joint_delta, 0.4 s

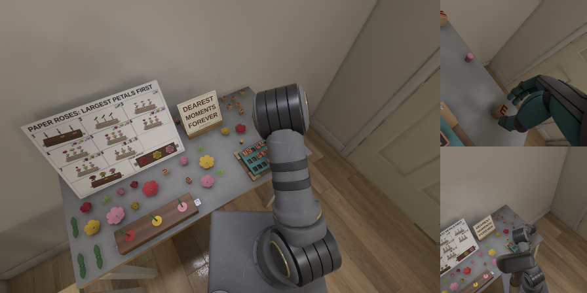R joints -21 44 -34 112 -45 7 95, 506 -134 46, 0 0 -100, 63 -77 0, 31, tips 12 18 105, 20 61 106, 6 61 105. Torso joints 578. Base. Head 1 57. Camera 10 160 737, 54 1 -84, 1 -100 0

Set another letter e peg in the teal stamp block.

R490538487490510478517492t500505500i500494500m500496500 B500500500
